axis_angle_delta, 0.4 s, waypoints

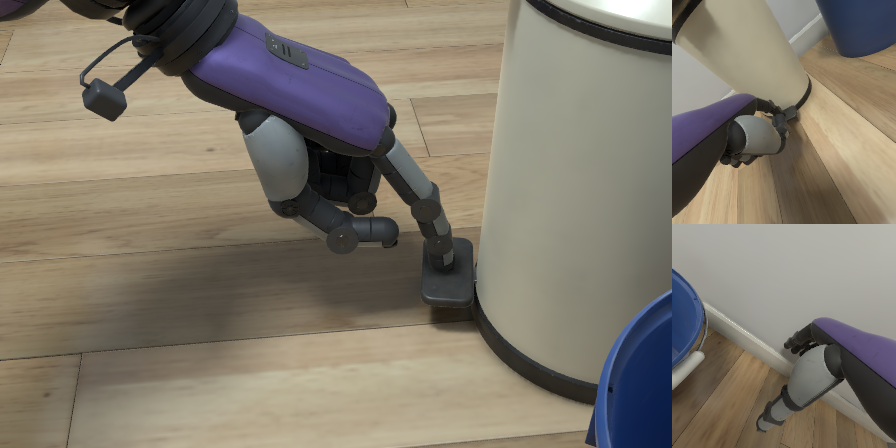R 659 47 215, 0 0 -100, 100 0 0, 168, tips 26 -18 216, 37 182 218, 7 183 219, -22 184 213, -49 181 180. L 317 776 55, 2 0 -100, -100 0 -2, 0, tips 57 -136 165, 51 -193 212, 9 -70 112, -17 -66 103, -39 -65 95. Camera 265 136 600, 8 78 -62, 99 -11 -1

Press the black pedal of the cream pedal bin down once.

right position: 0.0 0.0 -0.1; rotation: -0.95 -0.18 0.23 0.1
left position: -0.5 -0.1 -2.7; rotation: 0.22 0.96 0.15 1.3; thumb: 0.0 0.0 0.0; index: 0.0 0.1 0.1; middle: 0.0 0.0 0.0; ring: 0.0 0.0 0.0; little: 0.0 0.0 0.0
